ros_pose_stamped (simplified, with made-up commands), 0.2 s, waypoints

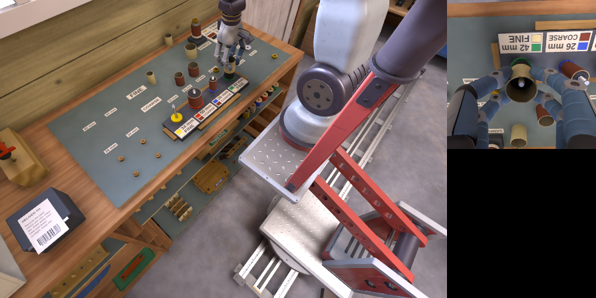R 643 -51 931, 0 0 -100, 1 100 0, 21, tips 19 -18 146, 18 18 146, -18 19 146, -18 -19 146. Base. Camera 228 465 1444, 32 -38 -87, -75 -66 1
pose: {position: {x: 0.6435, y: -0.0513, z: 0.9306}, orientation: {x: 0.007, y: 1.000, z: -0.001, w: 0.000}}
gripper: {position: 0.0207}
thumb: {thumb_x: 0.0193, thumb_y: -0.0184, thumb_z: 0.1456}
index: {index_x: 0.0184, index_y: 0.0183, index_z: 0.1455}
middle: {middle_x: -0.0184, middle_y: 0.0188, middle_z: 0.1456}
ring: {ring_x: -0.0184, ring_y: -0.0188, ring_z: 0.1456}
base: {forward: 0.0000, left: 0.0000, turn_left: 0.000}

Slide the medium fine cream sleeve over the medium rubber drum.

pose: {position: {x: 0.6425, y: -0.0513, z: 0.9106}, orientation: {x: 0.007, y: 1.000, z: -0.001, w: 0.000}}
gripper: {position: 0.0057}
thumb: {thumb_x: 0.0179, thumb_y: -0.0074, thumb_z: 0.1415}
index: {index_x: 0.0194, index_y: 0.0013, index_z: 0.1395}
middle: {middle_x: -0.0174, middle_y: 0.0009, middle_z: 0.1386}
ring: {ring_x: -0.0174, ring_y: -0.0018, ring_z: 0.1386}
base: {forward: 0.0000, left: 0.0000, turn_left: -0.001}
